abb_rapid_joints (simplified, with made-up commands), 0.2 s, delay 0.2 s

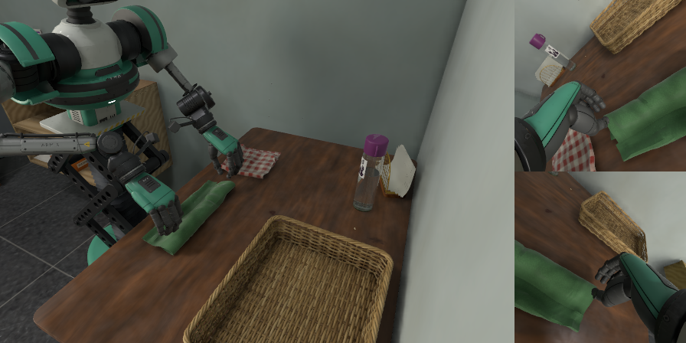R joints 76 71 -88 121 39 -58 67, 494 -246 80, 2 0 -100, 100 -3 2, 17, tips 15 31 124, 21 63 125, 4 63 125, -12 63 122, -27 66 109. L joints 41 14 -50 106 6 -92 51, 502 0 79, 0 1 -100, -100 2 0, 17, tips 15 -30 124, 21 -63 125, 4 -63 125, -12 -64 122, -28 -66 110. Torso joints 228. Base. Camera 944 -634 589, -39 74 -55, 89 46 -2
T_ROB_R: MoveAbsJ [76.4,71.4,-87.9,121.0,39.1,-57.9,66.5], v10, fine, tool0;
T_ROB_R: g_MoveTo 17.0;
T_ROB_R: Set_thumb [15.2,30.9,124.2];
T_ROB_R: Set_index [20.8,62.9,125.0];
T_ROB_R: Set_middle [4.1,62.8,125.1];
T_ROB_R: Set_ring [-12.4,63.5,121.6];
T_ROB_R: Set_little [-27.3,65.8,108.9];
T_ROB_L: MoveAbsJ [40.9,14.4,-50.2,106.5,5.7,-92.1,50.6], v10, fine, tool0;
T_ROB_L: g_MoveTo 17.3;
T_ROB_L: Set_thumb [15.4,-30.5,124.1];
T_ROB_L: Set_index [20.8,-62.9,125.3];
T_ROB_L: Set_middle [3.7,-62.7,125.3];
T_ROB_L: Set_ring [-12.3,-63.7,121.9];
T_ROB_L: Set_little [-27.8,-65.7,109.5];
Set_torso [227.5];
Set_base [0.0,0.0,0.0];

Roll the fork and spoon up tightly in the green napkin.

T_ROB_R: MoveAbsJ [71.0,69.1,-89.8,116.9,32.7,-53.0,69.2], v150, fine, tool0;
T_ROB_R: g_MoveTo 44.3;
T_ROB_R: Set_thumb [15.2,16.9,124.2];
T_ROB_R: Set_index [20.8,75.9,125.0];
T_ROB_R: Set_middle [4.1,76.8,125.1];
T_ROB_R: Set_ring [-12.4,76.5,121.6];
T_ROB_R: Set_little [-27.3,78.8,108.9];
T_ROB_L: MoveAbsJ [36.3,16.0,-52.3,104.4,2.5,-85.9,52.7], v150, fine, tool0;
T_ROB_L: g_MoveTo 43.7;
T_ROB_L: Set_thumb [15.4,-17.5,124.1];
T_ROB_L: Set_index [20.8,-75.9,125.3];
T_ROB_L: Set_middle [3.7,-76.7,125.3];
T_ROB_L: Set_ring [-12.2,-76.7,121.9];
T_ROB_L: Set_little [-27.4,-79.3,109.6];
Set_base [0.0,-0.2,0.0];
